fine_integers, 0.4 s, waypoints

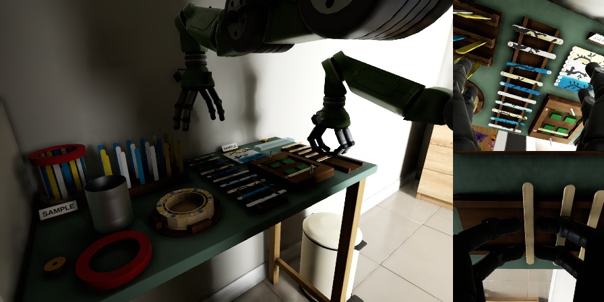R 389 -182 22, 0 0 -100, 100 6 0, 12, tips 18 -14 130, 18 14 131, -18 14 131, -18 -14 130. L 588 151 147, 0 0 -100, 32 -95 0, 126, tips 18 74 147, 18 -74 147, -18 -74 147, -18 74 147. Base. Camera -18 440 280, 81 -50 -33, -54 -84 -4
38876,-18164,2179,-21562,-22843,34,1243,1842,-1424,13033,1842,1419,13056,-1842,1436,13053,-1842,-1415,13046,58786,15131,14705,31003,5054,-19,12610,1842,7401,14657,1842,-7408,14653,-1842,-7408,14653,-1842,7409,14653,0,0,0

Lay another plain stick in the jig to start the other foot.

39070,-18111,1056,-21464,-22915,48,1261,1842,-1369,13025,1842,1430,13050,-1842,1403,13044,-1842,-1391,13052,58808,15129,14694,31002,5054,-12,12610,1842,7401,14657,1842,-7410,14652,-1842,-7410,14652,-1842,7409,14653,-6,-2,1
